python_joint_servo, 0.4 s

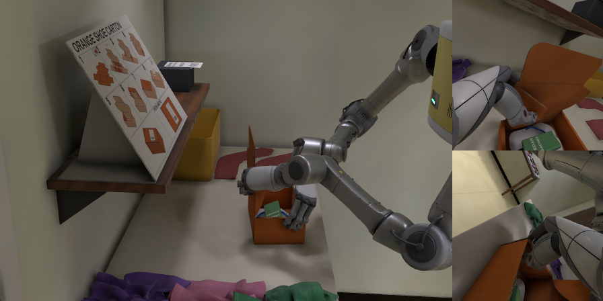R joints 21 39 -59 118 40 -42 -37, 486 -35 63, 42 16 -89, -12 99 12, 3, tips 17 40 133, 25 59 134, 6 59 135, -11 60 131. L joints 20 14 -43 106 13 -50 77, 594 -78 171, 3 -79 -62, -100 -4 0, 31, tips 13 -19 134, 25 -66 136, 7 -66 136, -11 -66 132. Torso joints 850. Base. Camera 673 1338 803, 0 -94 -35, -100 -1 1
right.servo_j([0.370, 0.680, -1.026, 2.060, 0.690, -0.735, -0.649])
right.gripper.move(0.003)
right.move_thumb(0.017, 0.040, 0.133)
right.move_index(0.025, 0.059, 0.134)
right.move_middle(0.006, 0.059, 0.135)
right.move_ring(-0.011, 0.060, 0.131)
left.servo_j([0.347, 0.236, -0.743, 1.853, 0.231, -0.869, 1.351])
left.gripper.move(0.031)
left.move_thumb(0.013, -0.019, 0.134)
left.move_index(0.025, -0.066, 0.136)
left.move_middle(0.007, -0.066, 0.136)
left.move_ring(-0.011, -0.066, 0.132)
torso.move(0.850)
base.move(0.000, 0.000, 0.000)

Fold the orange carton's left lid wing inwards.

right.servo_j([0.368, 0.676, -1.031, 2.041, 0.697, -0.727, -0.656])
right.gripper.move(0.000)
right.move_thumb(0.020, 0.070, 0.119)
right.move_index(0.023, 0.047, 0.128)
right.move_middle(0.006, 0.049, 0.130)
right.move_ring(-0.011, 0.056, 0.129)
left.servo_j([0.357, 0.235, -0.749, 1.839, 0.228, -0.863, 1.362])
left.gripper.move(0.023)
left.move_thumb(0.013, -0.020, 0.134)
left.move_index(0.025, -0.057, 0.136)
left.move_middle(0.007, -0.061, 0.136)
left.move_ring(-0.011, -0.056, 0.132)
torso.move(0.849)
